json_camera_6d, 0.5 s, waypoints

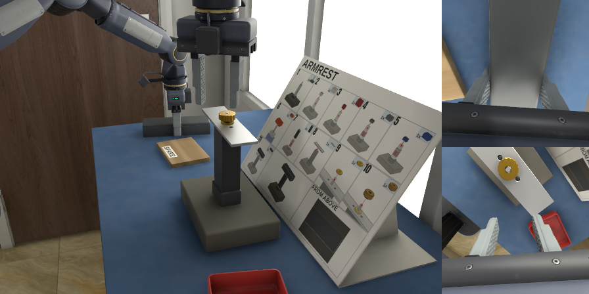R -5 -78 650, 0 91 42, 95 13 -29, 45. L -128 -57 1202, 0 91 42, -13 -42 90, 57. Base. Camera 467, 0 -91 -42
{"right": {"position": [-0.005, -0.078, 0.650], "rotation": [0.318, -0.402, 0.859, 0.948, 0.132, -0.289], "gripper": 0.045}, "left": {"position": [-0.128, -0.057, 1.202], "rotation": [-0.991, 0.053, -0.124, -0.135, -0.418, 0.899], "gripper": 0.057}, "base": [0.000, 0.000, 0.000]}

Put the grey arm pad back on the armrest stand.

{"right": {"position": [-0.037, -0.044, 0.537], "rotation": [0.318, -0.399, 0.860, 0.948, 0.134, -0.289], "gripper": 0.045}, "left": {"position": [-0.128, -0.058, 1.202], "rotation": [-0.991, 0.060, -0.121, -0.135, -0.413, 0.900], "gripper": 0.047}, "base": [0.000, 0.000, 0.000]}
